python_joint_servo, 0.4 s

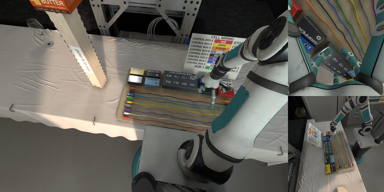R joints 14 26 120 0 34 -104, 494 -112 146, 0 0 -100, 0 100 0, 156, tips 0 -118 127, 111 -36 130, 13 18 147, -68 94 130, -22 -7 147. Torso joints 662. Base. Camera 5 197 869, 46 8 -88, 17 -99 0
arm.servo_j([0.253, 0.448, 2.097, -0.001, 0.596, -1.823])
arm.gripper.move(0.156)
arm.move_thumb(0.000, -0.118, 0.127)
arm.move_index(0.111, -0.036, 0.130)
arm.move_middle(0.013, 0.018, 0.147)
arm.move_ring(-0.068, 0.094, 0.130)
arm.move_little(-0.022, -0.007, 0.147)
torso.move(0.662)
base.move(0.000, 0.000, 0.000)

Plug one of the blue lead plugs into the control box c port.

arm.servo_j([0.098, 0.415, 2.161, -0.003, 0.567, -1.763])
arm.gripper.move(0.155)
arm.move_index(0.112, -0.037, 0.129)
arm.move_ring(-0.069, 0.095, 0.129)
